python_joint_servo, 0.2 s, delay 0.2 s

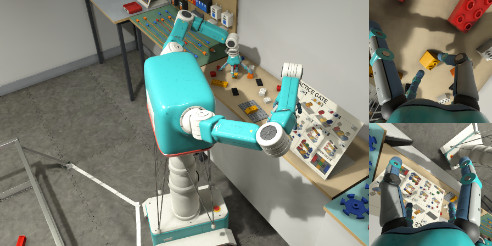R joints 94 78 -59 112 -65 106 141, 383 -292 315, -1 0 -100, -15 99 0, 126, tips 0 -73 123, 72 0 123, 0 72 123, -72 0 123. L joints 60 85 -75 103 -89 62 86, 437 436 29, 9 -7 -99, 58 82 0, 43, tips 0 28 123, 96 0 109, 0 -28 123, -96 0 108. Torso joints 406. Base. Camera -237 -1363 1375, 14 73 -67, 97 -24 -5
right.servo_j([1.648, 1.363, -1.025, 1.958, -1.130, 1.843, 2.470])
right.gripper.move(0.126)
right.move_thumb(0.000, -0.073, 0.123)
right.move_index(0.072, 0.000, 0.123)
right.move_middle(0.000, 0.072, 0.123)
right.move_ring(-0.072, 0.000, 0.123)
left.servo_j([1.042, 1.485, -1.303, 1.800, -1.562, 1.090, 1.503])
left.gripper.move(0.043)
left.move_thumb(0.000, 0.028, 0.123)
left.move_index(0.096, 0.000, 0.109)
left.move_middle(0.000, -0.028, 0.123)
left.move_ring(-0.096, 0.000, 0.108)
torso.move(0.406)
base.move(0.000, 0.000, 0.000)

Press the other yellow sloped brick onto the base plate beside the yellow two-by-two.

left.servo_j([1.027, 1.474, -1.308, 1.790, -1.574, 1.073, 1.502])
left.move_index(0.095, 0.000, 0.109)
left.move_ring(-0.096, 0.000, 0.109)
